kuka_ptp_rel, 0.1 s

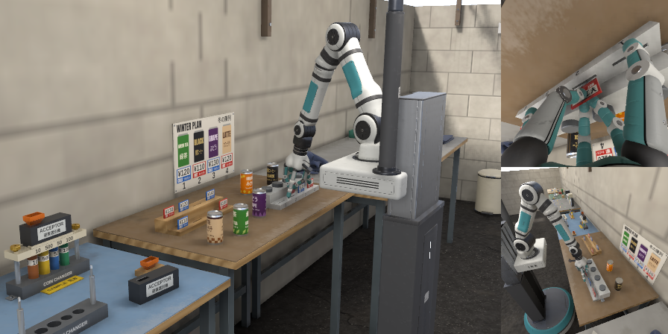R joints 19 22 136 4 8 -25, 458 -132 69, 24 -7 -97, 97 5 23, 2, tips 0 -8 146, 89 -29 145, 6 8 147, -6 8 148, -94 -30 144. Torso joints 712. Base. Camera -679 1888 656, 54 -81 -21, -83 -56 0

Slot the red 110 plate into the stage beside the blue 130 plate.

PTP_REL {A1 -0.09, A2 0.18, A3 0.23, A4 -0.76, A5 -0.81, A6 0.82}
GRIP(0.0)
